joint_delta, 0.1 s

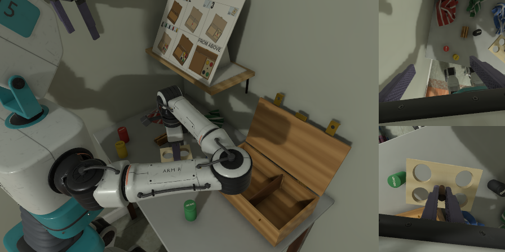R joints 97 57 -88 125 -82 94 -66, 363 -221 155, -1 1 -100, 72 69 0, 15. L joints 158 25 -117 70 138 -109 41, 404 180 528, 17 0 -99, 0 -100 0, 128. Torso joints 323. Base. Camera -99 -638 818, 61 46 -64, 57 -82 -5

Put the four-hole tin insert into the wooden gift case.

R497555502487490510512485 B500500500
